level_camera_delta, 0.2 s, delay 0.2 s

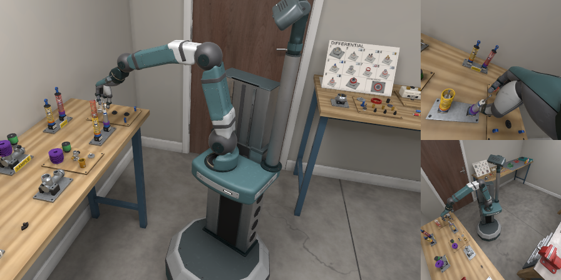R -429 654 1259, -10 99 -13, -82 -1 57, 20, tips 15 22 125, 15 71 126, 7 44 72. Base. Camera 790, 3 54 84, 100 -6 0

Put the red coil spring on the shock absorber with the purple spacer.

R478465529497507501501t500500500i500500500m500500501 B500500500
